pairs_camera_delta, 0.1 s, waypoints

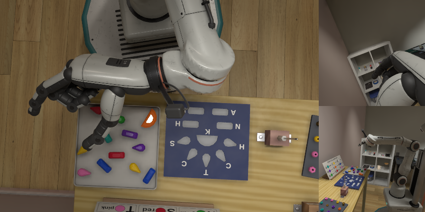R -183 35 693, -60 68 43, -80 -56 -22, 65, tips 22 6 176, 22 124 178, 9 62 106, -14 57 94, -30 55 84. Base. Camera 1011, 0 -7 -100

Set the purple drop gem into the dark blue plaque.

position x=+33 y=+15 z=+51 rotation rx=+4.6 ry=+6.6 rz=-6.6 grip=-20 thumb thumb_x=+0 thumb_y=+15 thumb_z=+0 index index_x=+0 index_y=-15 index_z=+0 middle middle_x=+0 middle_y=+0 middle_z=+0 ring ring_x=+1 ring_y=+0 ring_z=+0 little little_x=+0 little_y=+0 little_z=+0
